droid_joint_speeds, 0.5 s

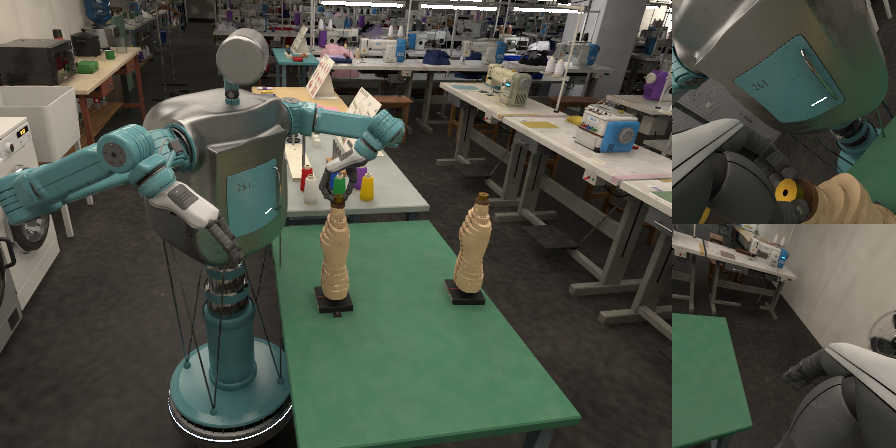R joints 140 95 -105 114 -81 76 -151, 419 -400 423, 0 31 -95, 100 0 0, 96, tips 15 -11 123, 21 103 125, 4 104 125. L joints 91 30 -69 101 123 -95 -67, 370 81 345, 0 -1 -100, 80 60 -1, 20, tips 17 -30 124, 22 -64 125, 6 -66 124. Torso joints 298. Base. Camera 1009 -907 866, -48 75 -46, 83 56 4

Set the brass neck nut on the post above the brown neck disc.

[0.00, 0.00, 0.00, 0.00, 0.00, 0.01, 0.00, 0.00, 0.000, 0.000, 0.000, 0.000, 0.000, 0.000, 0.000, 0.000, 0.000, 0.47, -0.43, -0.62, -0.34, 0.26, -0.50, -1.49, 0.95, 0.000, 0.000, 0.000, 0.000, 0.000, 0.000, 0.002, -0.002, 0.001, -0.001, 0.000, 0.000, 0.000]
